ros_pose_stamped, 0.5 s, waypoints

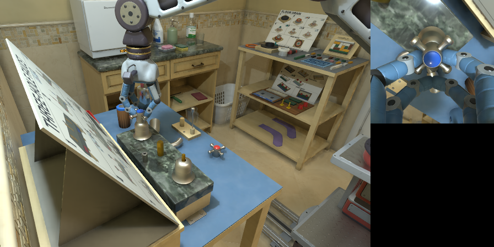R 799 -495 153, 1 0 -100, 71 -71 1, 18, tips 18 -17 146, 18 18 146, -18 4 142, -18 -5 142. Base. Camera 1054 41 467, -52 -68 -52, -81 59 3
pose: {position: {x: 0.7993, y: -0.4946, z: 0.1531}, orientation: {x: 0.924, y: 0.382, z: 0.004, w: 0.003}}
gripper: {position: 0.0181}
thumb: {thumb_x: 0.0184, thumb_y: -0.0166, thumb_z: 0.1455}
index: {index_x: 0.0184, index_y: 0.0175, index_z: 0.1457}
middle: {middle_x: -0.0184, middle_y: 0.0045, middle_z: 0.1420}
ring: {ring_x: -0.0184, ring_y: -0.0047, ring_z: 0.1419}
base: {forward: 0.0000, left: 0.0000, turn_left: 0.000}

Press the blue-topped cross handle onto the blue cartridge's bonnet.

pose: {position: {x: 0.7981, y: -0.4948, z: 0.1406}, orientation: {x: 0.922, y: 0.387, z: -0.001, w: 0.000}}
gripper: {position: 0.0037}
thumb: {thumb_x: 0.0184, thumb_y: 0.0174, thumb_z: 0.1255}
index: {index_x: 0.0184, index_y: -0.0313, index_z: 0.1125}
middle: {middle_x: -0.0184, middle_y: -0.0300, middle_z: 0.1155}
ring: {ring_x: -0.0184, ring_y: 0.0296, ring_z: 0.1153}
base: {forward: 0.0000, left: 0.0006, turn_left: 0.000}
